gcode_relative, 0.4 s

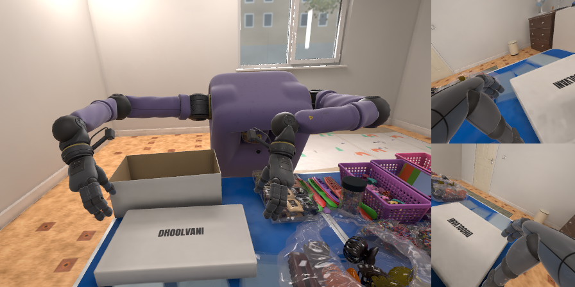R 693 -459 112, -4 37 -93, 98 20 4, 83, tips 17 -9 105, 26 89 107, 7 89 107. L 689 -87 88, 2 -38 -93, -100 -9 1, 83, tips 17 11 104, 26 -92 107, 7 -92 107. Camera 1147 -211 409, -94 2 -34, 4 100 -4

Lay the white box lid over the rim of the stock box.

T1 G91 G1 X19.4 Y-16.5 Z-35.1 A2.3 B2.6 C-13.2 S82.6
T2 G91 G1 X22.1 Y-12.4 Z-19.4 A-2.1 B-0.2 C0.3 S82.6
